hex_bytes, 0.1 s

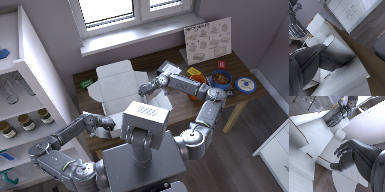R -28 1134 800, -12 95 27, -96 -4 -29, 28, tips 12 19 104, 17 60 106, 3 59 105, -10 60 102, -23 62 92. L -245 1244 626, 6 100 5, -95 7 -31, 0, tips 13 -32 105, 17 -41 105, 2 -43 104, -12 -44 104, -23 -39 91. Base. Camera 1261, -3 82 57, 100 3 0

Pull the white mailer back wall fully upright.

7F57FC812800800800A7D800800800800800800800800800800800800800800800800800800800800800FFF800800800800800800800800800800800800800800800800800800
